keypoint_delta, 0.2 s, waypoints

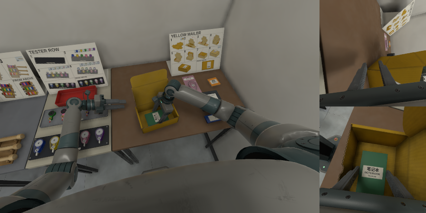R -17 740 384, -32 94 -12, -35 0 94, 89. L -233 689 445, 85 43 31, 40 -91 14, 40. Base. Head -12 58. Camera 764, 0 85 53, 100 0 0

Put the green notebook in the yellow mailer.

R500494500505500486495500514 L501499500499502500499501500 B500500500
